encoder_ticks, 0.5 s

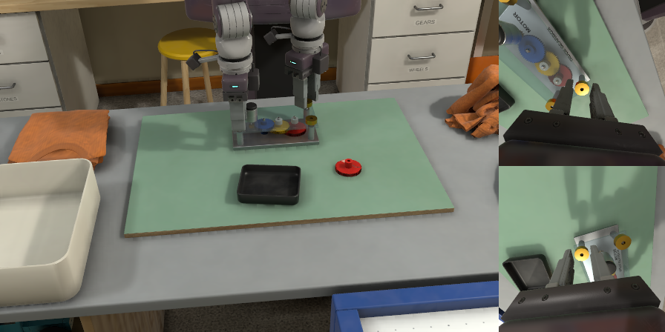R joints -17 32 32 89 0 27 -72, 437 -71 843, -1 0 -100, -100 2 1, 32. L joints -21 21 38 107 0 14 72, 350 76 843, 0 0 -100, -77 64 0, 32. Torso joints 697. Base. Camera 1485 22 1493, -80 -6 -59, -4 100 -5
1852,2409,2417,3058,2051,2360,1231,32,1804,2282,2486,3261,2046,2213,2867,32,697,0,0,2048

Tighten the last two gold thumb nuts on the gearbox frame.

1849,2410,2420,3060,2042,2351,457,32,1809,2289,2482,3260,2060,2210,3633,32,697,0,0,2048
